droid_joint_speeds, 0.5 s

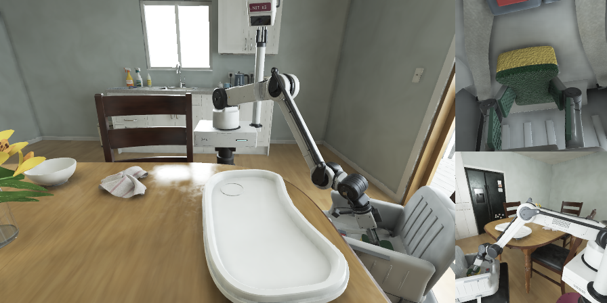R joints -35 78 139 16 64 -33, 746 571 569, 22 45 -87, -90 43 0, 42. Torso joints 227. Camera 1332 12 1163, -93 0 -37, 0 100 2

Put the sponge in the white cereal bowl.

[-0.01, -0.11, 0.19, -0.01, 0.00, 0.02, 0.69, 0.000]
